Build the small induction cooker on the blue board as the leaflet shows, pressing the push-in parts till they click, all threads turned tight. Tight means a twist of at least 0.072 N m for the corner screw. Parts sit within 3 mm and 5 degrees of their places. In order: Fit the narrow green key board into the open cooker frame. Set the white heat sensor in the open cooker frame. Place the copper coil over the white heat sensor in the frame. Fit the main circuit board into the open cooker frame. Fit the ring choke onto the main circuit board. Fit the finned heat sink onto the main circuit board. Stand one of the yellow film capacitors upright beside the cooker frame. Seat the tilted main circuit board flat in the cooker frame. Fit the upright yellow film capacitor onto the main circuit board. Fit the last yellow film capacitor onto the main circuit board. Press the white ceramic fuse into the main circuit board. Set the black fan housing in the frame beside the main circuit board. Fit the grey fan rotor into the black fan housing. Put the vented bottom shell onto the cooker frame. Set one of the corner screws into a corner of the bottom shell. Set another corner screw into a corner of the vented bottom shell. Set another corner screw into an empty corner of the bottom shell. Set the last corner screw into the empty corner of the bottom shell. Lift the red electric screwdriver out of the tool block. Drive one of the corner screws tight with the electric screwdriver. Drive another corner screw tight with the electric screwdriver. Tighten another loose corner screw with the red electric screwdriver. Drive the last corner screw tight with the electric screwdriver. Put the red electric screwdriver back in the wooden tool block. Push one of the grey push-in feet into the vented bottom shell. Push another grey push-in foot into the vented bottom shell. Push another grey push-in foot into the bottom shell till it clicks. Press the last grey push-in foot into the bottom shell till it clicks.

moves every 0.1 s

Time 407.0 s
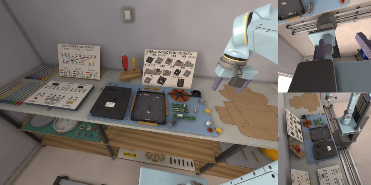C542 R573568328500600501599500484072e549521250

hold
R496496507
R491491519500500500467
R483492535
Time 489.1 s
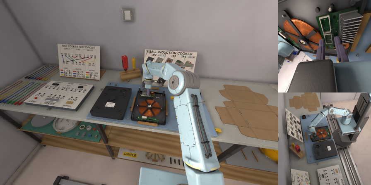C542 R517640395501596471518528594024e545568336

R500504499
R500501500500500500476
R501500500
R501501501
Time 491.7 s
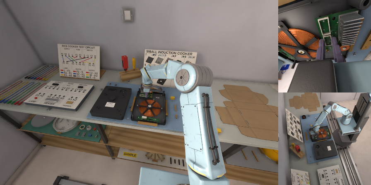C542 R513641394500600500517500599017e547556327

R501501500
R500501500
R500503500
R500504500
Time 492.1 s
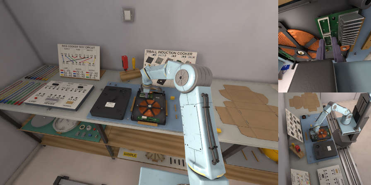C542 R513642394500600500517499598017e546556328

R500505500
R500505500
R500506500
R500504500
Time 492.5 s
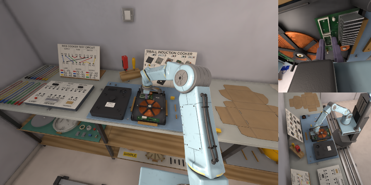C542 R513645394500600500517500598017e546557328

R500502500
hold
R500500500
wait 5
R500500500500500500510
R500500500501500500506
hold
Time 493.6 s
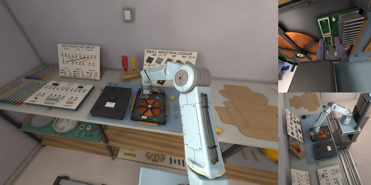C542 R513645394500600501517499598024e546557328

R501500500500500500500
hold
R500500500
R499499499
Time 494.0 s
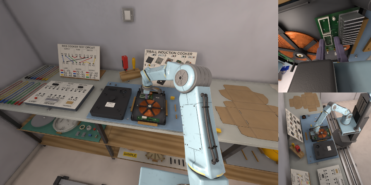C542 R514644393500600501517499598023e546557328

R499495499
R500490499
R500487500
R504484500
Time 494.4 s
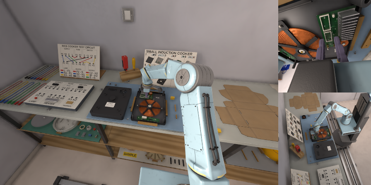C542 R514640393500600501517499598023e546555327

R512479500
R527481499
R544491498500499500500
R557498498
